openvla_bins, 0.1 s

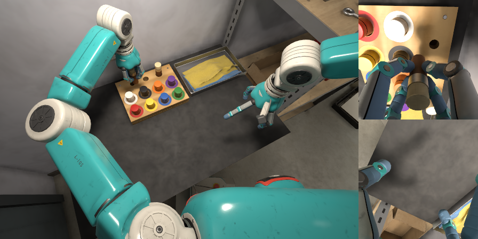R 235 -27 537, -4 40 92, -28 -88 37, 92, tips 0 -53 123, 96 0 108, 0 52 123, -96 0 109. L -173 -167 638, -3 41 91, -95 -29 10, 17, tips 0 16 123, 16 0 123, 0 -15 123, -15 0 123. Base. Camera 642, 4 -40 -91

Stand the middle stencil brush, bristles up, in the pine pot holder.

128 128 128 128 128 128 187 128 128 128 128 128 128 128 128 128 128 128 128 133 121 133 129 128 130 6 128 128 128 128 128 128 128 128 128 128 128 128 128 128 128
